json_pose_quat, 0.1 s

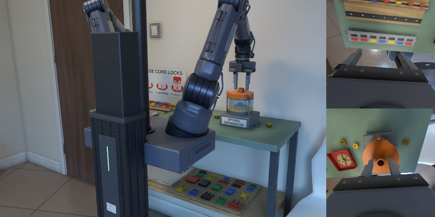R 458 -195 178, 0 0 -100, 1 -100 0, 44. L 332 415 197, 0 0 -100, 0 -100 0, 110. Base. Camera -914 -741 442, 78 57 -24, 58 -81 -2
{"right": {"position": [0.458, -0.195, 0.178], "rotation": [0.001, -1.000, -0.003, 0.002], "gripper": 0.044}, "left": {"position": [0.332, 0.415, 0.197], "rotation": [0.000, 1.000, 0.000, -0.001], "gripper": 0.110}, "base": [0.000, 0.000, 0.000]}

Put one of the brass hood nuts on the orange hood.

{"right": {"position": [0.459, -0.203, 0.204], "rotation": [0.004, -0.996, -0.086, 0.000], "gripper": 0.041}}
